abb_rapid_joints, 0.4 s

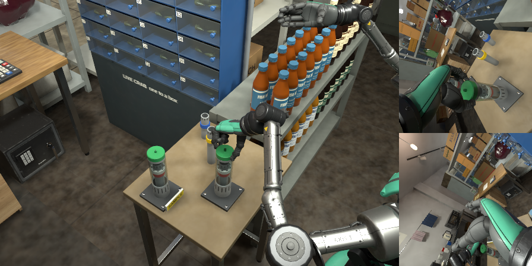R joints 78 37 -31 97 -86 44 -98, 575 -45 534, -8 99 12, 99 9 -6, 96, tips 15 -12 123, 21 106 124, 4 106 125, -13 107 122, -28 104 102. L joints 79 57 -55 111 48 -89 30, 571 271 218, 6 31 -95, -99 11 -3, 48, tips 16 -13 125, 25 -76 125, 6 -77 125, -10 -43 56, -22 -42 51. Torso joints 205. Camera 102 839 996, 51 -51 -69, -71 -70 -2
T_ROB_R: MoveAbsJ [78.1,37.1,-30.7,96.8,-86.3,44.0,-98.1], vmax, fine, tool0;
T_ROB_R: g_MoveTo 96.0;
T_ROB_R: Set_thumb [15.0,-12.0,123.1];
T_ROB_R: Set_index [21.1,105.6,124.2];
T_ROB_R: Set_middle [4.0,106.3,125.3];
T_ROB_R: Set_ring [-12.5,106.7,121.6];
T_ROB_R: Set_little [-28.1,104.4,102.2];
T_ROB_L: MoveAbsJ [79.4,56.9,-55.1,110.8,47.8,-89.4,30.4], vmax, fine, tool0;
T_ROB_L: g_MoveTo 48.2;
T_ROB_L: Set_thumb [16.4,-13.1,124.6];
T_ROB_L: Set_index [24.7,-75.8,125.2];
T_ROB_L: Set_middle [6.5,-76.9,124.9];
T_ROB_L: Set_ring [-10.1,-42.8,56.0];
T_ROB_L: Set_little [-21.6,-42.0,51.3];
Set_torso [205.2];

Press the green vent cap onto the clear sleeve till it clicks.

T_ROB_R: MoveAbsJ [78.0,37.1,-30.6,96.9,-86.3,44.0,-98.1], vmax, fine, tool0;
T_ROB_R: Set_thumb [14.9,-12.0,123.1];
T_ROB_L: MoveAbsJ [78.8,57.0,-55.3,111.0,47.3,-88.9,30.8], vmax, fine, tool0;
T_ROB_L: g_MoveTo 33.3;
T_ROB_L: Set_thumb [18.0,-39.3,119.5];
T_ROB_L: Set_index [22.8,-63.0,122.8];
T_ROB_L: Set_middle [6.3,-65.0,122.0];
T_ROB_L: Set_ring [-10.3,-43.0,55.5];
T_ROB_L: Set_little [-21.4,-41.3,51.6];
